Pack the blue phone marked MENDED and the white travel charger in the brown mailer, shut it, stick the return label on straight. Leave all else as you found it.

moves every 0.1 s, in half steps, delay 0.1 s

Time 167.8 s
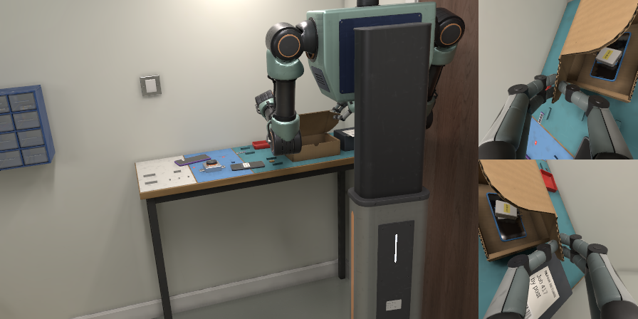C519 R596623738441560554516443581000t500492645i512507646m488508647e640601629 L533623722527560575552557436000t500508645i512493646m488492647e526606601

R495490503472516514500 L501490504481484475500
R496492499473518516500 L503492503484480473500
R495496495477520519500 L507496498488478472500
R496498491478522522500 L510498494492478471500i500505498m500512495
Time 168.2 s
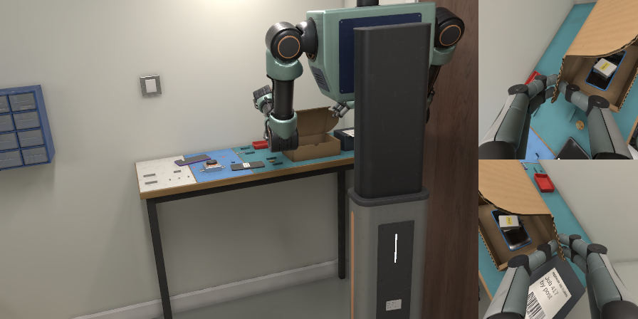C519 R595622739441563550532462587000t500492645i512506646m488510647e640600632 L533622723529564572569538438000t500508645i512494645m488490647e525605605

R493500488480524524500i500494497m500486494 L512500493495476470500
R491498487480524524500 L512498493495476470500
R488498489482524524500 L514498493495476468500
R488500489482522524500 L515498495495478468500
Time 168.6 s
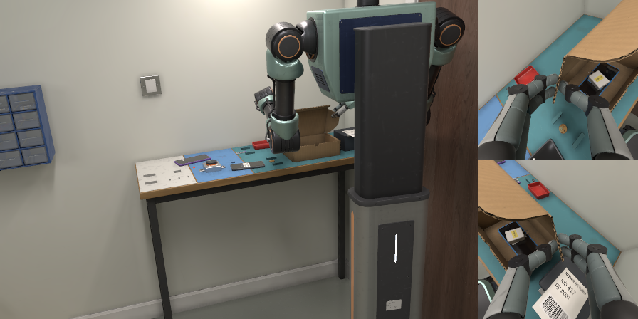C519 R594622737440561551551481584000t500493645i512507646m488509647e640601630 L534622722529561574585519450000t500507644i512493646m488491647e527606602

R488500489481522526500 L515500495495478468500
R486500489481522528500 L515500495497478468500
R487500487483522527500 L517500496497478468500
R487500487483522527500i500492496m500488495 L517500496497478468500
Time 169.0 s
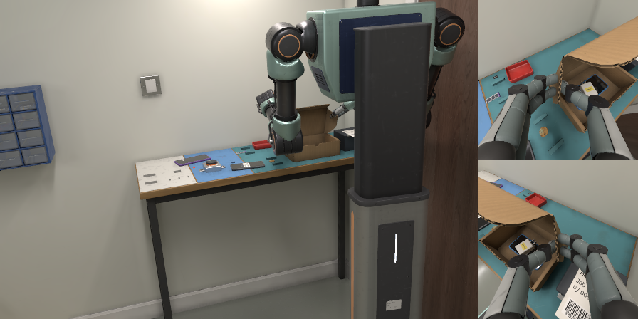C519 R592623736438557553566502575000t500492645i512507646m488508646e639602626 L537623722530557576594498465000t500508645i512493646m488491646e529606600

R486498489483520527500 L517500496497480468500
R486498490483520529500 L517500498500480467500
R486500490485518527500 L515500497501482469500
R488502489490516524500 L516504494502484474500
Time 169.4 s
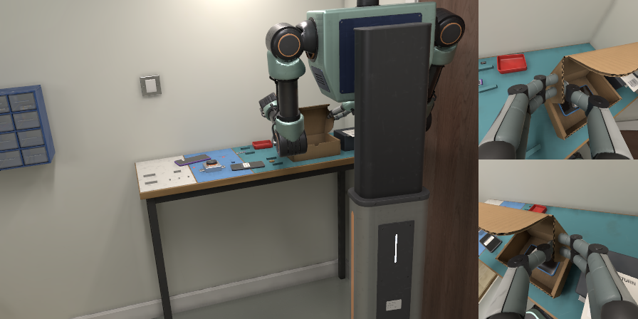C519 R590623734436553556573521565000t500491646i512507646m488508646e638603624 L539623722531553579595479477000t500508645i512492646m488491646e531607598

R494508482504510519500i500492497m500489497 L513510487512490484500
R498516475517504514500 L513516479522496495500
R501522469528498511500 L513524472528502503500
R503524472531496507500t500511495i500494498m500492497 L510526474531504509500t500490495i500505498m500508497
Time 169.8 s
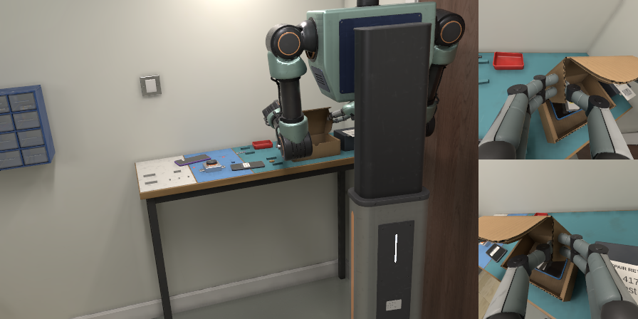C519 R590626731434540563574525562001t500491646i512508646m488509647e639606615 L541626718529540587595475480001t500509646i512492646m488491646e534608589

R505522479529494501500t500504498i500498499m500497498 L505524479526504512500t500497498i500502499m500503499
R503516486523494497500t500499500i500501500m500501500 L502518484517504514500t500501500i500499500m500499500
R502508492517494496500t500498500i500502500m500502500 L500510492511506513500t500502500i500498500m500498500
R501502496512496495500t500497500i500503500m500504500 L499504496506506510500t500503500i500496500m500496500
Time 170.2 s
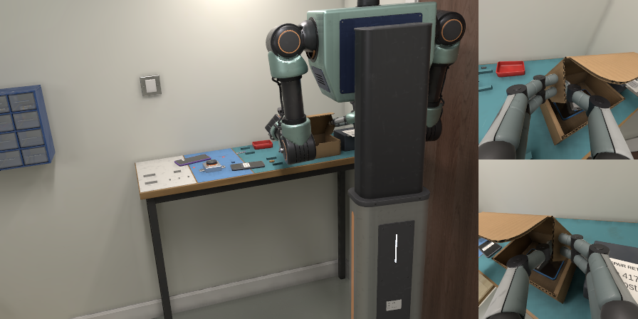C519 R591629728432530567572514568004t500489646i512509646m488510646e641607610 L542629715528530591596487474003t500511646i512491645m488490646e535608583

Rt500496500i500504500m500504500 Lt500504500i500496500m500495500
Rt500488499i500513500m500513500 Lt500512500i500486501m500487500
Rt500488499i500515500 Li500488501m500489500
R500496498i500510500m500509500 Li500491501
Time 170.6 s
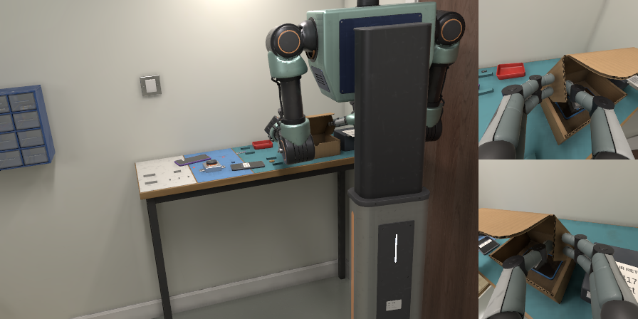C519 R591629728432530567572511568017t500482646i512516646m488517646e641607610 L541629715529530591596489473018t500518646i512483646m488483646e534608583

Rt500496500
R501498496t500496500i500503500m500504500 L501498496t500504499i500497500m500497500
R504500491498500500500t500489500i500511500m500512500 L503500488498500500500t500511499i500489500m500489500
R506502483494498499500t500488500i500512500m500512500 L503502478494500499500t500513500i500487500m500487501
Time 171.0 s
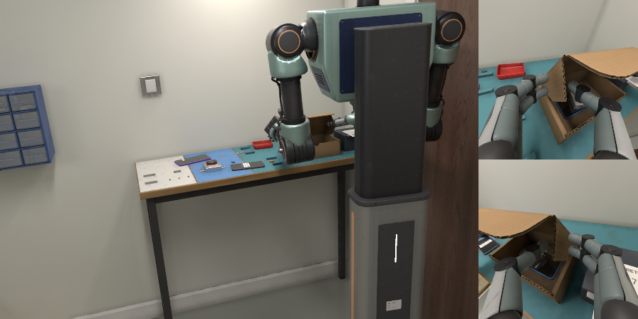C519 R591629727432530567572511568036t500473645i512526646m488526646e642607609 L542629715529530591596489473035t500527645i512475646m488475646e535608583

R511502470491496496500m500510500 L505502460490500500500
R514498460488494491500i500505500 L509496445485504503500m500494500
R515480456489488485500t500498500 L510478434482512508500
R512456460492480482500 L506456433482522516500
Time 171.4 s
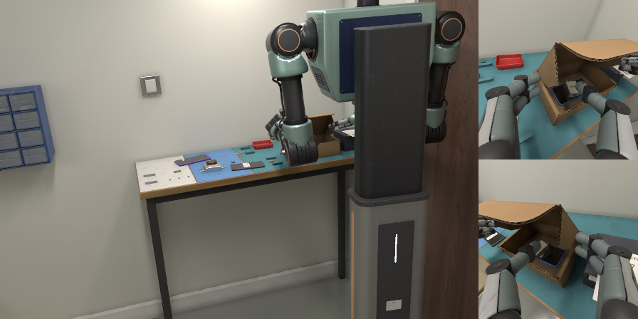C519 R594629720431539561569512571054t500464645i512535646m488535646e644608605 L543628704531540586595488471055t500537646i512465646m488464647e536608575

R504426468496470474500 L504438450484534525500
R494404480501462471500 L503428472485544529500
R485402486503460470500 L504430499486550532500
R478418491503460472500 L507440522486550534500
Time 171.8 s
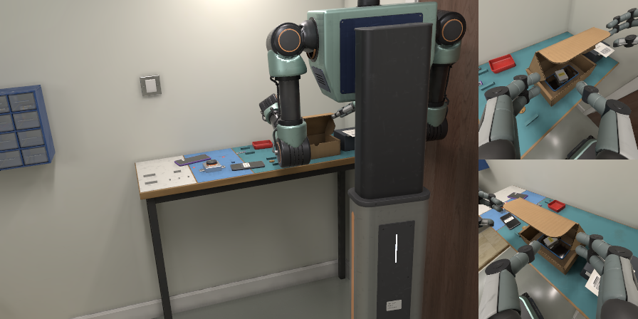C519 R593612715427553544552500586055t500463645i512535646m488536646e645606614 L544616697544556570584502446055t500537646i512465646m488464646e528608582

R469444501502462474500 L513450542486550534500
R466472512504464474500 L518462556486548532500
R468494529505462472500 L521474569489546530500
R473506543505460470500 L519486575490540526500
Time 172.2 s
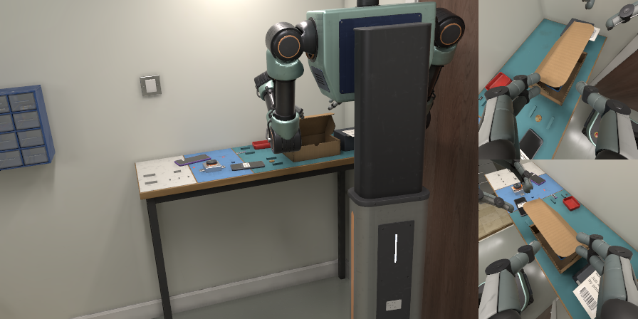C519 R587606717430567526526490596055t500463645i512535646m488536646e636600630 L548609708549573548559512420055t500537646i512465646m488464646e528603610

R479510546505460472500 L516494561493528519500
R482510541504464474500 L511496542495518511500
R487506528502474482500 L504498517499508506500
R492500515503484488500 L501496502
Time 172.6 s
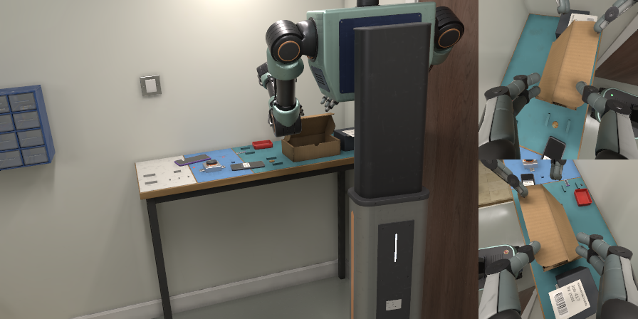C519 R583608726438578510499486599055t500463645i512535646m488536646e631590645 L550609718548579537545514412055t500537646i512465646m488464646e530596624

R497498503501494494500
hold
hold
hold
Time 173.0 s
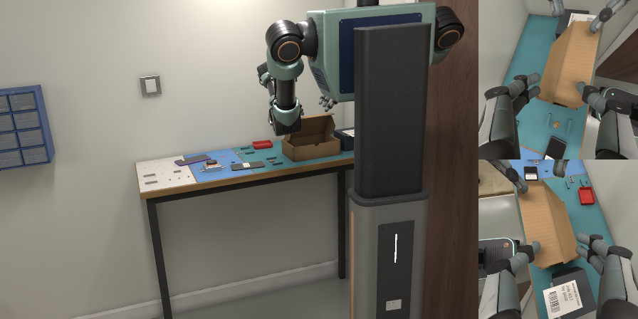C519 R583608726440579509496486599055t500463645i512535646m488536646e630588647 L550609718548579538545514412055t500537646i512465646m488464646e531596624

hold
hold
R501508496498500500500 L501508496498500500500
R501520494496500499500 L501518494496500499500
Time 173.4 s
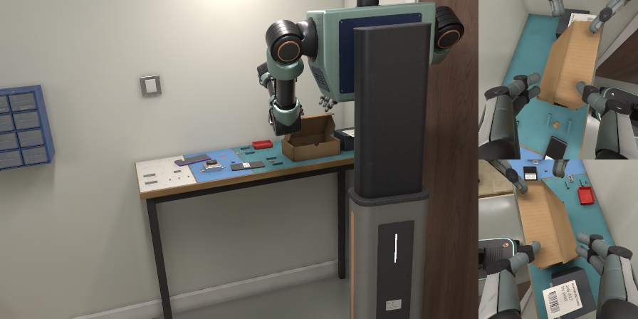C519 R582609727440579509496486599055t500463645i512535646m488536646e630588647 L550609718548579537545514412055t500537646i512465646m488464646e531596624

R502530492494500499500 L502530490492500498500
R502536490492500498500 L503536488490500498500
R503538486490500498500 L503542486490500498500
R504536484489500495500t500496500i500504500m500504500 L503538486490500498500t500505500i500496500m500496500
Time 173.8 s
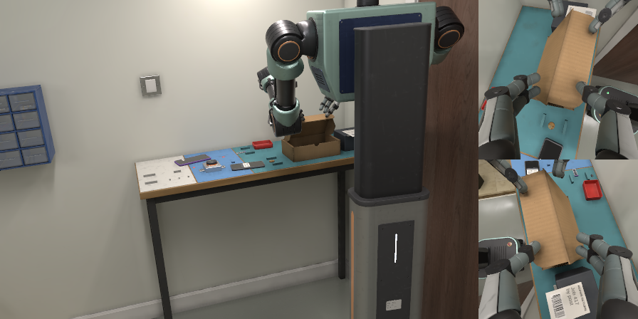C519 R583617725441580504496492600055t500463645i512535646m488536646e630589646 L550617716549581532546508411055t500537646i512465646m488464646e530597623

R504528482489500495500t500494500i500506500m500506500 L504528482488500497500t500507500i500494500m500495500
R504520482486500497500 L504518482486500497500t500508499m500495500
R504512482486500497500 L504512482486500497500
R504508482486500497500t500496500i500504500m500504500 L506508483486500497500t500504500i500496500m500495500
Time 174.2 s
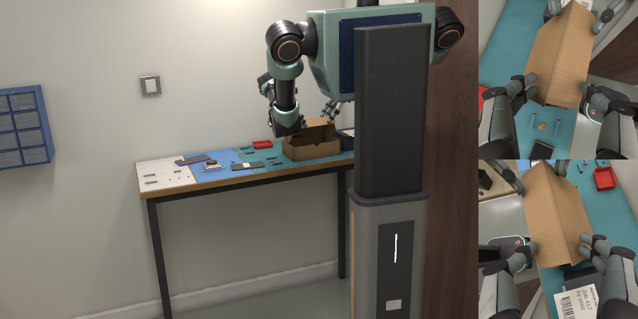C519 R584622722443582496496501600066t500458645i512541646m488541646e631589646 L551622713551582525546498411068t500544645i512459646m488459646e530597623

R503508486488500497500t500488500i500511500m500512500 L505508487488500497500t500510500i500488500m500486500
R502508492490500498500t500482500i500518500m500521499 L504508493490500498500t500515500i500482500m500478499
R498508500493500496500m500522499 L500510500t500514500m500477498
R497510505i500510500 L499510506496500499500m500486499
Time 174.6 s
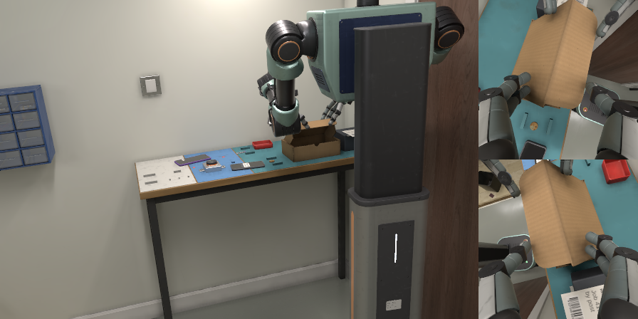C519 R584624720444583491496508600092t500445646i512553647m488555647e631588647 L552624711553583519546491411093t500555645i512447647m488443647e530597623

R496510507498500500500m500503500 L498510508m500499500
R496510507m500496501 L500510508498500500500t500501500m500505501
R496508507498500500500 L500508508498500500500i500499500m500506501
R497510505 L498510508498500500500
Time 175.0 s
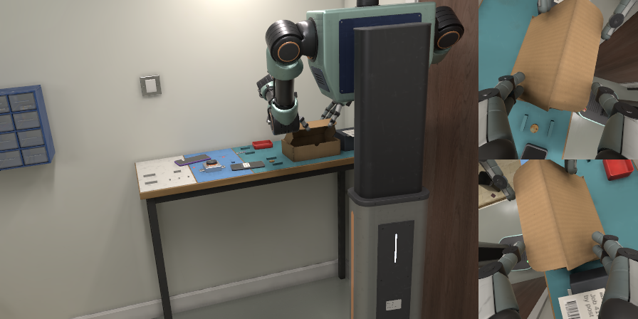C519 R583627722445583489496511599105t500439645i512559647m488561647e630585650 L552627713553583517545489412104t500561645i512441647m488438646e529595626

R496510507498500500500m500498500 L498510510498500500500
R496510509498500500500 L498510510498500500500m500502500
R496512509496500499500m500498500 L500512510496500499500t500498501
R496514507t500503501 L500516510t500497501
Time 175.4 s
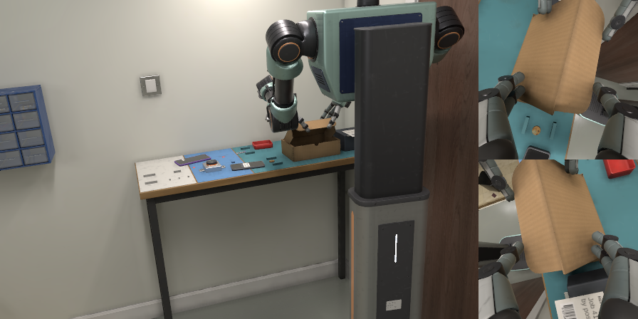C519 R582628724446583487495512599107t500437645i512559647m488561646e630582653 L551628715553583516545488411107t500563645i512441647m488439646e528593628

R496516509496502499500t500504501 L500516510496498499500t500496501m500503501
R496516507m500497501 L500516508t500495501
R497508505 L499510506497500497500t500496500m500503501
R500506502498500500500 L500506502
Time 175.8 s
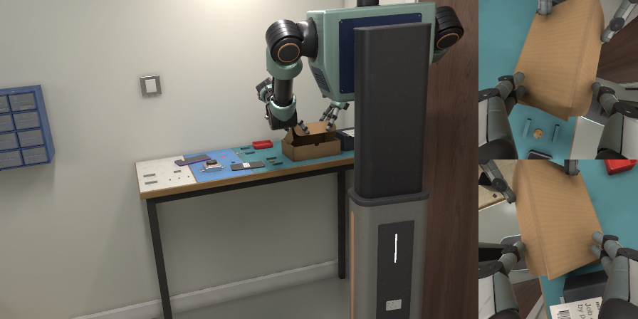C519 R581631726446583486496514599103t500439646i512559647m488560646e630580655 L551631718554583515545487412104t500561646i512441647m488440646e528592630

L500502500t500497500m500502501
hold
Lm500502501
hold
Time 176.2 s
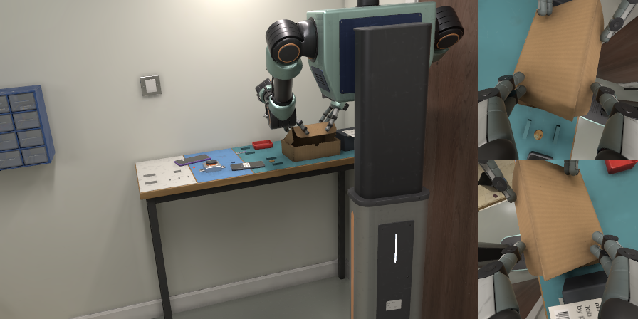C519 R581632726446583486496514599103t500439646i512559647m488559647e630579656 L551632718554583514545486412102t500560645i512441647m488441647e527592631

hold
R500502498500500500500 L500504498500500500500t500498501
R500504500502500500500t500499500i500496500m500495500 L500504498502500500500i500504500m500505500
R500504500504500501500i500488500m500488500 L500506500504500501500t500499500i500512500m500512500
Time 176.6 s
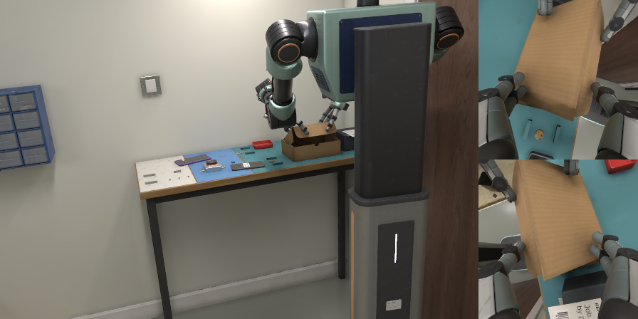C519 R581632726446583487496513599103t500439646i512559646m488558647e630579656 L551632718554583515545487412102t500561646i512441647m488442647e527592630

R500504500506500501500i500488500m500488500 L500506500504500501500t500499500i500512500
R500506498506500501500t500502500i500500501m500499500 L500506500504500501500t500499500i500511500m500512500
R500506498506500501500t500506501i500502501m500499501 L500506498506500501500t500494501i500498501m500501501
R500506498505500503500t500508501i500502500m500498501 L501508496506500501500t500491501i500498501m500502501
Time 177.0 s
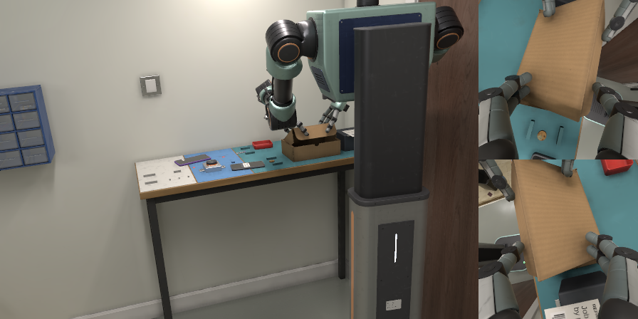C519 R581633727445583490496509600098t500438645i512553647m488554646e630581654 L550633719553583519545491411095t500562645i512453647m488448646e527593629

R502506500505500503500 L500508498506500501500
R501506502506500501500t500508501i500496500m500495501 L500510500506500501500t500490500i500503499m500505500
R501508502506500501500t500507500i500496500m500494500 L498510501506500501500
R501508502506502501500t500507500i500496500 L498510501504500501500m500505500
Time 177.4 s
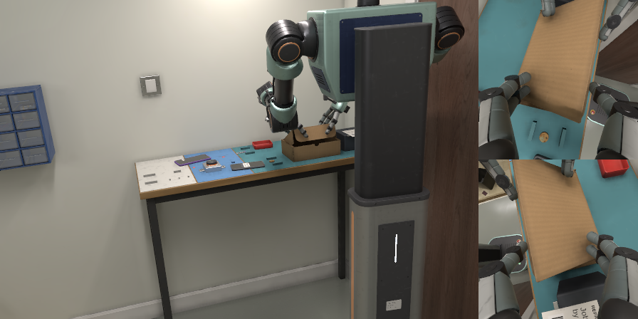C519 R581634727444582494495504600090t500444646i512550647m488552647e630583653 L550634719552582523545497411088t500555645i512452647m488448646e528594627

R502510500506502501500i500497500m500495500 L498510500504500501500t500493500i500503500m500506500
R502510500504500501500t500507500i500496500m500494500 L498510500504500501500t500492500i500504500m500507500
R502508500t500505500i500497500 L498510500t500491500i500505500m500508500
R502506500500500500500 Lm500507501
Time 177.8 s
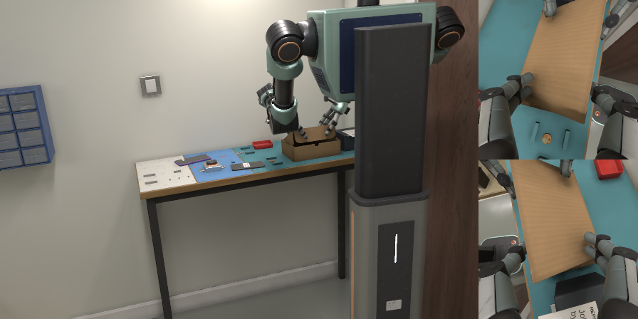C519 R581635728443582498496499600083t500448646i512546647m488549646e631584651 L550635720551582526545501411082t500552645i512456647m488451646e528595626

Lt500494500i500501500m500506501
Rm500497501 L499506496498500500500m500505501
hold
hold
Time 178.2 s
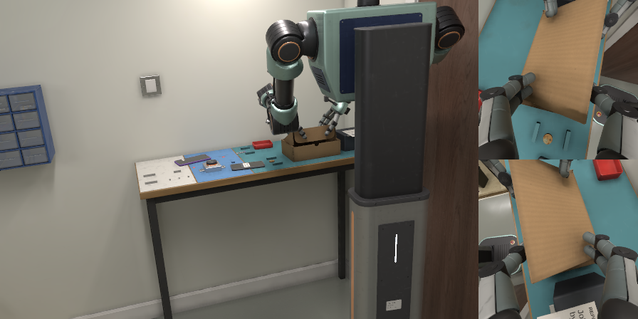C519 R581635728442582499496499600082t500448646i512545647m488548646e631585651 L550635720551582527545501411080t500551645i512457647m488451646e528596625

R503508497500500500500 L499508496498500500500
R503510495502500500500 L499512494502500500500
R504514493504500501500 L500516492506498501500
R502518490506500501500 L500518490506498501500
